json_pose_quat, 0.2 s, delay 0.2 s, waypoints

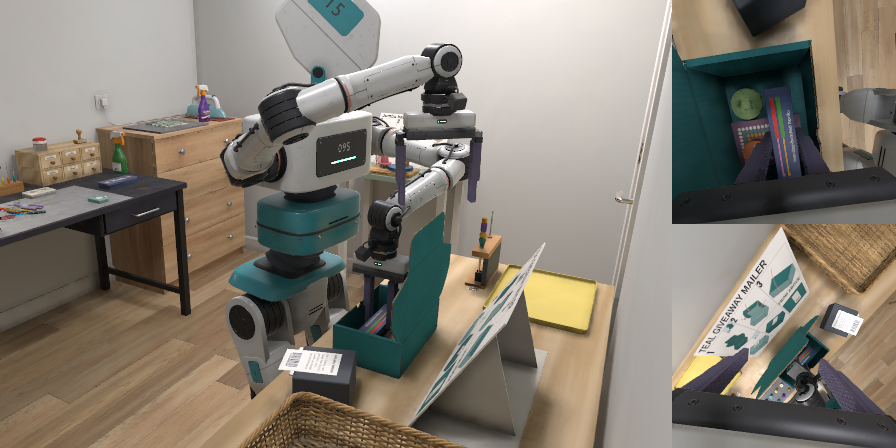R 480 -133 390, 4 3 -100, -76 -65 -5, 128. L 336 -93 51, 0 0 -100, -99 -17 0, 42. Base. Camera 973 -1104 691, -58 75 -32, 79 61 2
{"right": {"position": [0.480, -0.133, 0.390], "rotation": [0.022, -0.909, 0.416, -0.012], "gripper": 0.128}, "left": {"position": [0.336, -0.093, 0.051], "rotation": [0.000, -0.764, 0.645, 0.001], "gripper": 0.042}, "base": [0.000, 0.000, 0.000]}

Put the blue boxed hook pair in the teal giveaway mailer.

{"right": {"position": [0.480, -0.133, 0.391], "rotation": [0.021, -0.910, 0.414, -0.013]}, "left": {"position": [0.336, -0.094, 0.027], "rotation": [0.000, -0.765, 0.644, 0.000], "gripper": 0.053}}
